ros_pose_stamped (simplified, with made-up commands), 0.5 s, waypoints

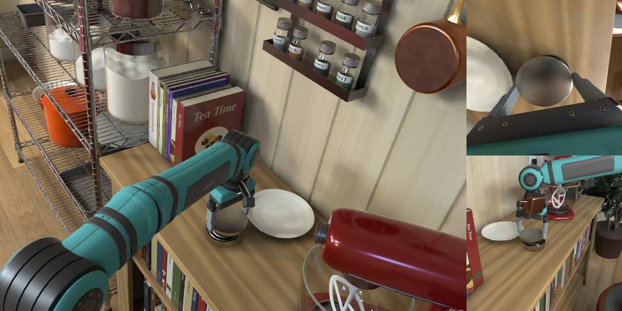R 619 -226 932, 0 0 -100, -71 71 0, 104. Camera -239 -259 1784, 80 4 -60, 14 -98 12
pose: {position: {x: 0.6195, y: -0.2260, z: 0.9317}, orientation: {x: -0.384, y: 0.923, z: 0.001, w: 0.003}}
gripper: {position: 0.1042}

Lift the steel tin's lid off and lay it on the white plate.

pose: {position: {x: 0.6980, y: -0.3354, z: 0.9383}, orientation: {x: -0.384, y: 0.923, z: 0.001, w: 0.002}}
gripper: {position: 0.0982}
